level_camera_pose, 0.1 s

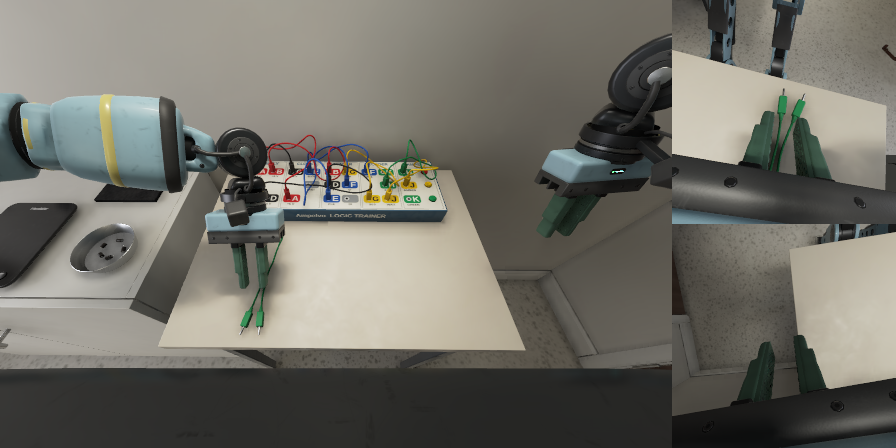R 350 306 216, 3 96 -29, -100 1 -9, 22. L -142 386 162, 2 76 -65, -100 1 -2, 22. Base. Head 0 54. Camera 1264, 0 81 59, 100 0 0
R588576304503596471400501491022 L464596290502576435400501498022 B500500500 E500500

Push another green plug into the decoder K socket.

L464603288503567426400501497022
